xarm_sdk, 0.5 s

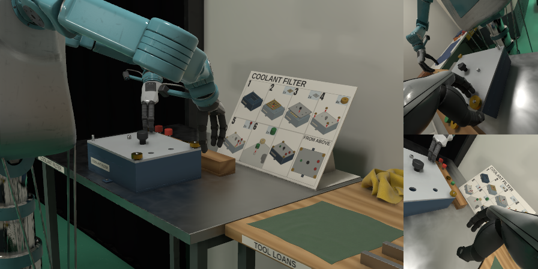R 416 -284 147, 0 0 -100, 91 41 0, 49, tips 16 15 124, 23 79 125, 6 79 125. L 496 125 108, -1 0 -100, 54 84 -1, 46, tips 16 -16 124, 24 -78 126, 7 -77 126. Base. Camera -445 -1349 511, 60 76 -24, 79 -62 0
right.set_servo_cartesian([415.8, -284.1, 146.8, 180.0, -0.2, 114.2])
right.set_gripper_position(430)
right.move_thumb(15.6, 15.3, 124.2)
right.move_index(23.4, 79.0, 125.3)
right.move_middle(6.1, 78.8, 125.3)
left.set_servo_cartesian([495.8, 124.5, 108.2, -179.5, -0.3, 147.6])
left.set_gripper_position(409)
left.move_thumb(15.8, -16.2, 124.3)
left.move_index(23.9, -77.9, 125.9)
left.move_middle(7.0, -77.1, 125.6)
base.move(0.0, 0.0, 0.0)

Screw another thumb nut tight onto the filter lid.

right.set_servo_cartesian([415.7, -283.9, 146.9, 180.0, -0.2, 114.2])
right.set_gripper_position(429)
right.move_thumb(16.1, 15.5, 124.2)
right.move_index(23.5, 79.2, 125.3)
right.move_middle(6.1, 78.9, 125.3)
left.set_servo_cartesian([495.5, 123.9, 108.1, -179.6, -0.3, 160.7])
left.set_gripper_position(405)
left.move_thumb(14.9, -16.3, 124.3)
left.move_index(23.9, -76.9, 125.9)
left.move_middle(6.0, -77.1, 125.6)
